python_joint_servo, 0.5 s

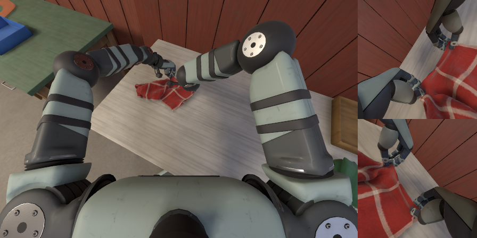R joints 116 -7 37 92 50 10 30, 563 -60 834, 4 4 -100, 92 -39 2, 0, tips 14 37 101, 18 49 104, 3 48 104, -11 45 103. L joints 101 10 39 58 6 -26 -62, 647 44 838, -3 -8 -100, -62 78 -4, 0, tips 14 -36 103, 17 -48 106, 4 -46 104, -10 -42 102. Torso joints 688. Base. Head 0 64. Camera 118 1 1400, 44 0 -90, 0 -100 0
right.servo_j([2.031, -0.123, 0.638, 1.598, 0.866, 0.174, 0.532])
right.gripper.move(0.000)
right.move_thumb(0.014, 0.037, 0.101)
right.move_index(0.018, 0.049, 0.104)
right.move_middle(0.003, 0.048, 0.104)
right.move_ring(-0.011, 0.045, 0.103)
left.servo_j([1.760, 0.178, 0.683, 1.004, 0.097, -0.460, -1.086])
left.gripper.move(0.000)
left.move_thumb(0.014, -0.036, 0.103)
left.move_index(0.017, -0.048, 0.106)
left.move_middle(0.004, -0.046, 0.104)
left.move_ring(-0.010, -0.042, 0.102)
torso.move(0.688)
base.move(0.000, 0.000, 0.000)
head.move(0.001, 1.115)

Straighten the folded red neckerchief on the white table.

right.servo_j([1.998, -0.102, 0.608, 1.546, 0.821, 0.168, 0.481])
right.move_thumb(0.014, 0.044, 0.098)
right.move_index(0.018, 0.042, 0.102)
right.move_middle(0.003, 0.046, 0.103)
right.move_ring(-0.011, 0.046, 0.103)
left.servo_j([1.689, 0.104, 0.680, 0.835, 0.099, -0.536, -1.076])
left.move_thumb(0.014, -0.048, 0.098)
left.move_index(0.017, -0.038, 0.102)
left.move_middle(0.004, -0.043, 0.103)
left.move_ring(-0.010, -0.043, 0.102)
head.move(0.001, 1.114)
